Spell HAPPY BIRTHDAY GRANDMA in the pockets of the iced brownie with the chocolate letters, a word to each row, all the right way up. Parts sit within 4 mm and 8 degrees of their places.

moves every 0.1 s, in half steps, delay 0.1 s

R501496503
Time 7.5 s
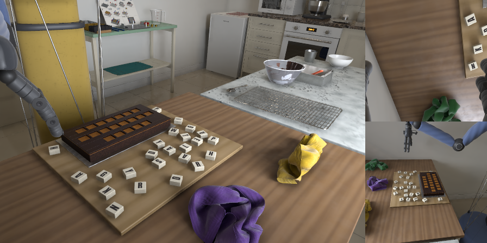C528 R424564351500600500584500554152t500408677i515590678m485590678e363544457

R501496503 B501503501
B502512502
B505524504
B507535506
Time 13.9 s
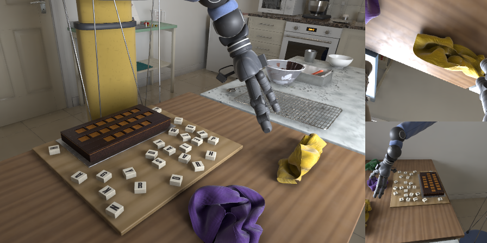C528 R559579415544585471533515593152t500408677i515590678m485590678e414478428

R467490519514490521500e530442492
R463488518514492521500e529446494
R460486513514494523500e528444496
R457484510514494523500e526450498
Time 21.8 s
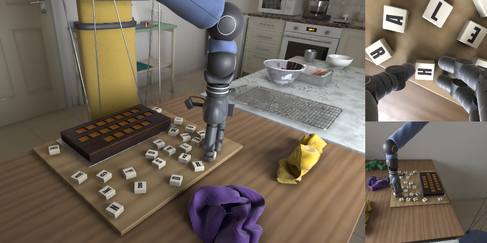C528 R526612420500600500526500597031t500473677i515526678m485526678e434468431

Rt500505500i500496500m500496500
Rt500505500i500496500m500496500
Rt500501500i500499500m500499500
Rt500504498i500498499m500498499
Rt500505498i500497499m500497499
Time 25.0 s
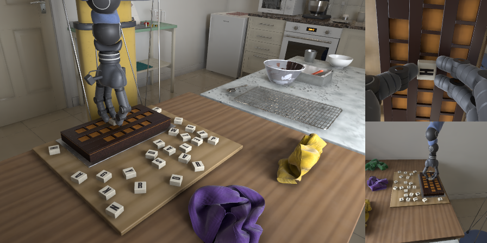C528 R449600445500600500424500565024t500477677i515524678m485523678e367446420

R495504503e478522504
R499510502e486526504
R501512503
R501510503
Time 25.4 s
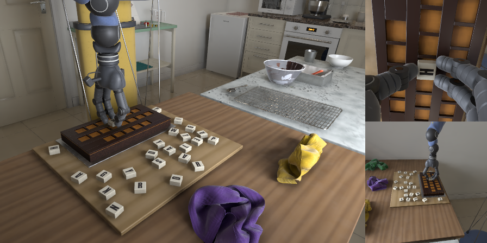C528 R448602445500600500424500565024t500477677i515524678m485523678e364451421

hold
R499500502t500504499i500497499m500497499
Rt500501500i500499500m500499500
Rt500499500i500501500m500501500
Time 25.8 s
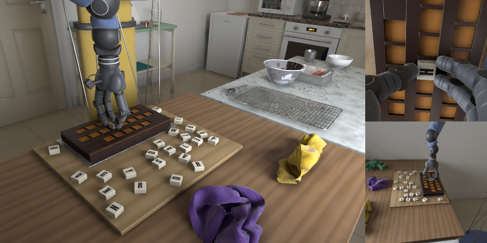C528 R449603445500600500424500565024t500477677i515524678m485523678e364452421

Rt500498500i500502500m500503500
Rt500497500i500503500m500504500
Rm500503500
hold
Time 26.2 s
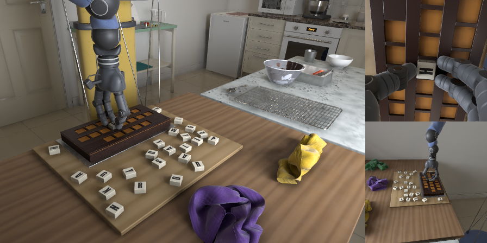C528 R448603445500600500424500565030t500474677i515526678m485526678e364452421

hold
Rm500502501
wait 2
R501486504i500499500
R504476501t500497499i500502500m500505500
R521474486500492500500m500502500
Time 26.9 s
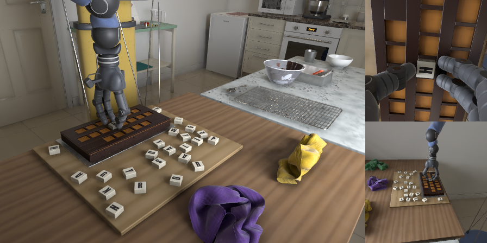C528 R449602445500600500424500565031t500473677i515526678m485527679e364452421

R546480466500484500500t500497500m500501499
R579486441500474500500e566486491
R602496421500464500500e593488491
R611510411498460499500e606502495
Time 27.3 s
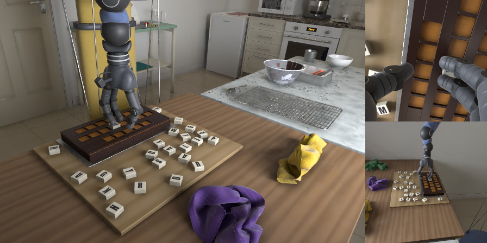C528 R460599435500600500415500553037t500470677i515528678m485529678e371449420

R608524416498462499500e609512500
R580532437498472499500
R550530461498482499500
R520518483
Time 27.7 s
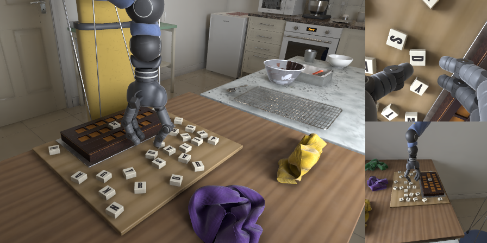C528 R480605419500600501405499532037t500470677i515528678m485529678e393450420

hold
R499498504498500499500
hold
R501498503
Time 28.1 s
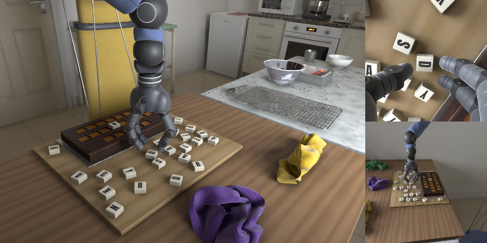C528 R481607418500600500404500529037t500470677i515528678m485529678e396451420

R497500501
R494504500
R494512500
R497518501
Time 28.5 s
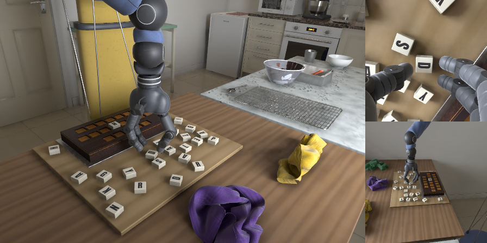C528 R481608417500600500404500529037t500470677i515528678m485529678e396452420

R499520502498498499500
R501518503t500505500i500496500m500496500
Rt500506500i500495500
Ri500495500m500496500
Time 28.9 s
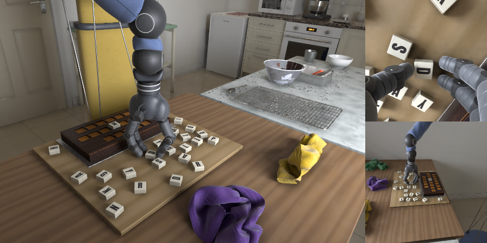C528 R481612417500600500404500529033t500472677i515527678m485528678e397455421

Rt500506500i500495500m500496500
Rt500506500i500495500m500496500
Rt500501500i500499500m500496500
Rt500503499i500498499m500499500
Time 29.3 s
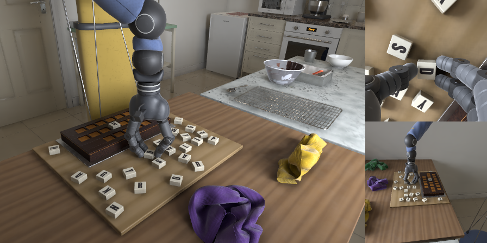C528 R481612417500600499404500529025t500476678i515524679m485524678e397455421

Rt500505497i500495498m500497498
Rt500506498m500497499
R499494504500504500500t500506498m500496499
R494470506500518500500
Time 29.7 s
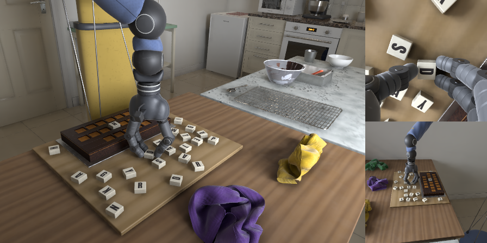C528 R481612417500600499405500530024t500477677i515523678m485524678e397455421

R486446510500536500500
R476434516501562498500
R466436523503584499500
R461454524502596501500
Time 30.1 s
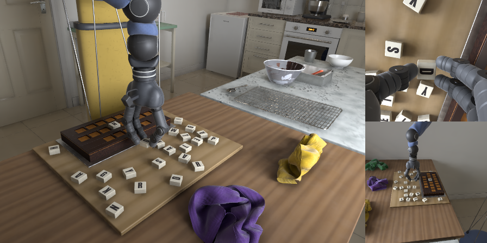C528 R477602419501600499419501559024t500477677i515523678m485524678e389452420

R461480524502598501500
R463498524502600501500
R463502524502600501500
R461502524500600500500e451528508
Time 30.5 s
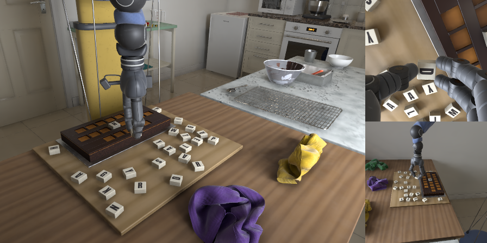C528 R469598424500600500478500598024t500477677i515523678m485524678e376456420

R461500526501600498500e453524509
R463500524501600498500e455522509
R463502524502600501500e457524510
R464500522502600501500e455524511
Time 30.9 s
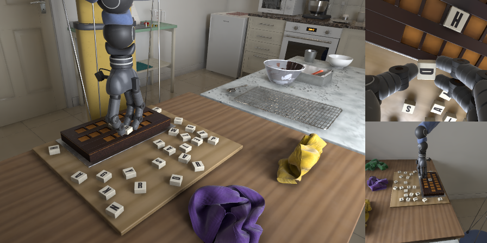C528 R461599429501600499549500587024t500477677i515523678m485524678e366461422

R461502524501600498500e457520512
R461502524501600498500
R463500526503600499500
R461500524502600501500
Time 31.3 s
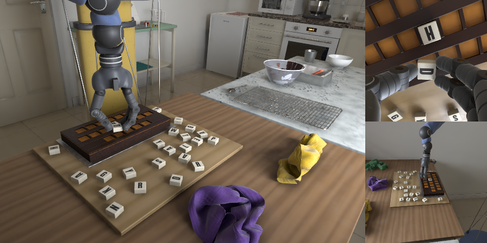C528 R453599433501600500595499532024t500477677i515523678m485524678e357465425

R461500524500600500500e460514513
R463500524500600500500e463508512
R466498523501598498500e460506513
R471498518501580498500
